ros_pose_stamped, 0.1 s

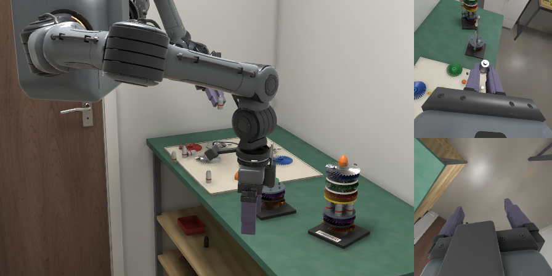R 464 -266 309, 0 0 -100, 0 -100 0, 94. L 251 602 302, 48 -60 -64, -78 -62 0, 18. Base. Camera 582 -1434 893, -17 93 -33, 98 18 0
right_pose: {position: {x: 0.4637, y: -0.2661, z: 0.3091}, orientation: {x: 1.000, y: 0.000, z: 0.000, w: 0.000}}
right_gripper: {position: 0.0940}
left_pose: {position: {x: 0.2510, y: 0.6015, z: 0.3025}, orientation: {x: 0.816, y: -0.392, z: 0.382, w: 0.184}}
left_gripper: {position: 0.0183}
base: {forward: 0.0000, left: 0.0000, turn_left: 0.000}

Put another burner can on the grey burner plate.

right_pose: {position: {x: 0.4636, y: -0.2661, z: 0.3090}, orientation: {x: 1.000, y: 0.000, z: 0.000, w: 0.000}}
left_pose: {position: {x: 0.2509, y: 0.6013, z: 0.3028}, orientation: {x: 0.816, y: -0.392, z: 0.382, w: 0.184}}
left_gripper: {position: 0.0000}
base: {forward: -0.0169, left: 0.0142, turn_left: -0.076}
